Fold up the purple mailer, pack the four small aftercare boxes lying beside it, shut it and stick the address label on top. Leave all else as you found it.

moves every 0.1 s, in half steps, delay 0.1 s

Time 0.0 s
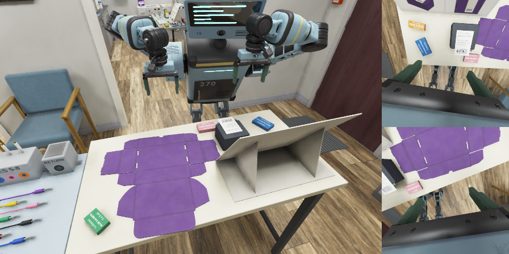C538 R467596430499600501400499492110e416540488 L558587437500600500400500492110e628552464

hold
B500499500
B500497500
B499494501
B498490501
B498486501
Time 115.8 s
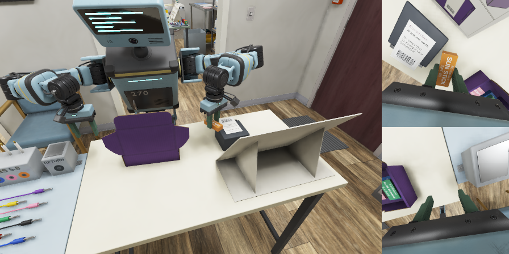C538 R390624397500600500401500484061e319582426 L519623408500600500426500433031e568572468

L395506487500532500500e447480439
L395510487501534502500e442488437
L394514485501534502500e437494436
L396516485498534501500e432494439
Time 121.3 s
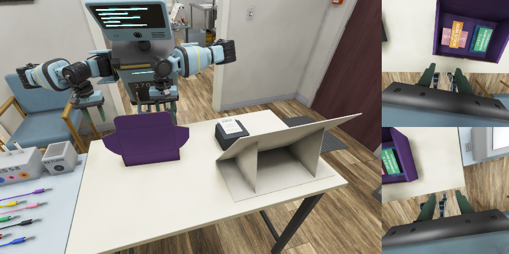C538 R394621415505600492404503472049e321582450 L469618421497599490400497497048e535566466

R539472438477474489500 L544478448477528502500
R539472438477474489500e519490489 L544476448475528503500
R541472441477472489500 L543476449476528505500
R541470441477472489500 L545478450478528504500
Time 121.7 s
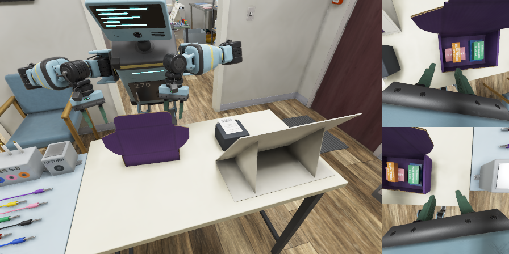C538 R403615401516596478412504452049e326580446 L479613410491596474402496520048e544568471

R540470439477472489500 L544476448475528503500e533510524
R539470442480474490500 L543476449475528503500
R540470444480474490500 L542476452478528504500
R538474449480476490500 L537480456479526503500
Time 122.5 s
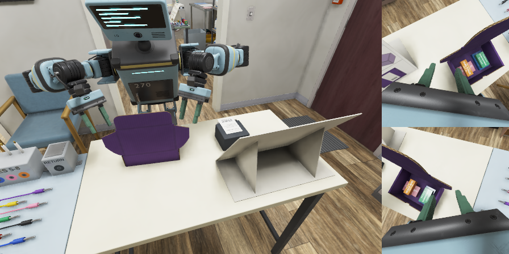C538 R416606382536586464431499427049e334582441 L493605393475586455414501550048e554574477

hold
hold
R509530482504500500500 L490528483504500500500
R518556467507500501496e527520483 L482554466507500501496
R520562467e523516487 L481560465507500501500
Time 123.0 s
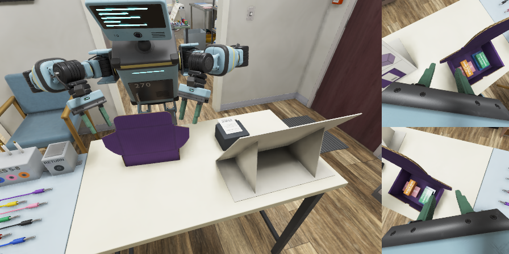C538 R417607381536586465431500427049e335583440 L492607392475586456413501550048e553575476

R517544479502500499490e514512491 L487544477503500501492
R511522499e505510496 L489520496
R506504513500500500488e497504499 L493504510497500499488
R499498521498502501500 L494498520500498500500
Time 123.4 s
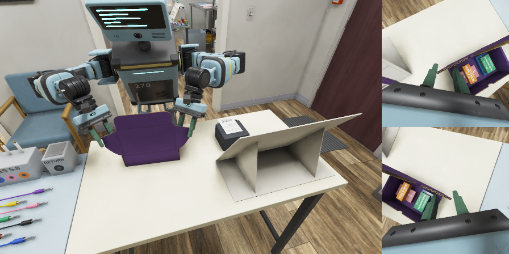C538 R421617377536587468431502427036e339586438 L489617387475587459413499550036e549579471

R505498529499502498489 L488498526500496500489
R507498530499506498500 L486498526500494500500e506488508
R509498529500510500494 L483498525500492500493e503484507
R513498527500514500500 L481498520500486500500
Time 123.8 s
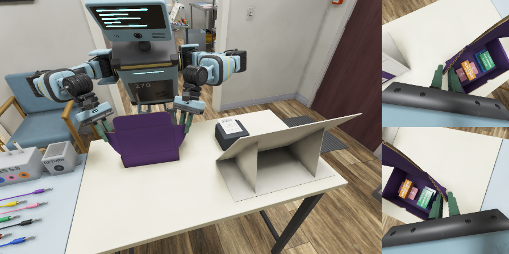C538 R420617381535587466429501430013e336585439 L488616392477587457412499547014e551578473

R509502520501522502500 L487500515500478500500
R515500517500528500495 L481498511500470500495
R518500516500534500500 L477498508500466500500
R516500510501538502500 L481500507500462500500
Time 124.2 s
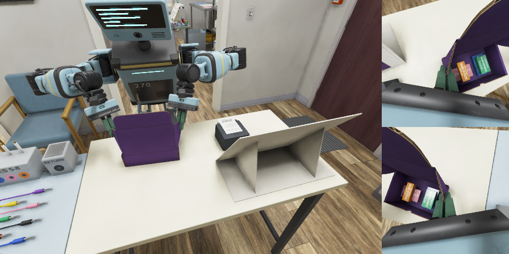C538 R423617386531587462421501439003e338583439 L484616395482587455407499536003e549574473

R517500508501538502500 L482498504500462500500
R517500508502538499500 L483498501499464498500
R516500506502538499500 L480498500499462498500
R516500506500534500500 L482498499500464500500
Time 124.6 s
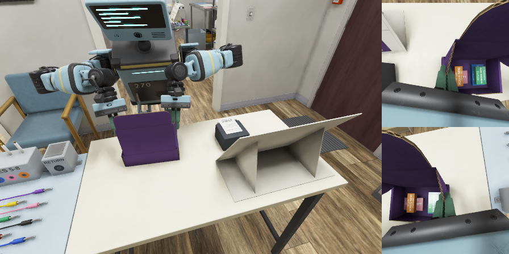C538 R426617388516587454405500468002e345581437 L480616396498587452400500504002e543571469

R515500504500532500500 L484498499500468500500e462480485
R512500503500520500500 L488498499500480500500
R507500501
R504500500502500499500
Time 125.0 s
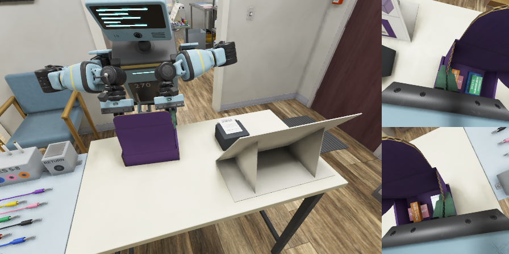C538 R429617389504587451400500491002e352579435 L478616396510587453402500480002e536567466

L497498499500502500500
hold
hold
R501508511486498498500e486496504 L496506511484502499500
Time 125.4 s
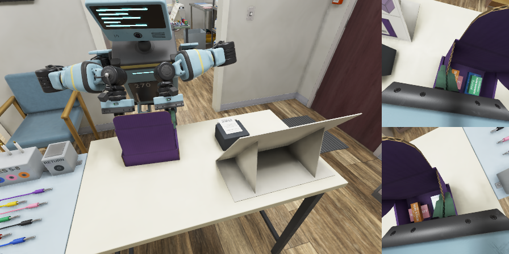C538 R429617389504587451400500492002e353579435 L477616396510588453402500479002e535567466

R500514520470498496500 L496514520469502495500
R498518523465498496500 L493516523464502495500
R497522521467498495500 L494518520464502495500
R498524519467498495500 L495520518464502495500
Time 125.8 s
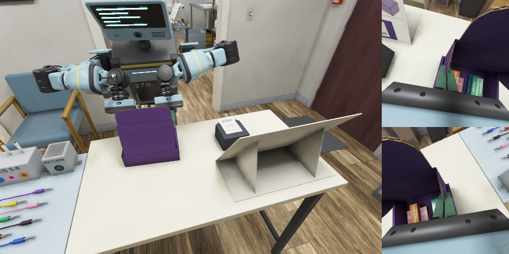C538 R429620393506575434400501492002e349579436 L477619400513575435402499479002e539567468

R499526518465498496500 L495522518464502493500
R499526516467498495500 L495522518464502493500
R498528514467498495500e503524496 L496522515466502494500e496512491
R500530513465500496500e508526494 L495524513464502493500e490530483
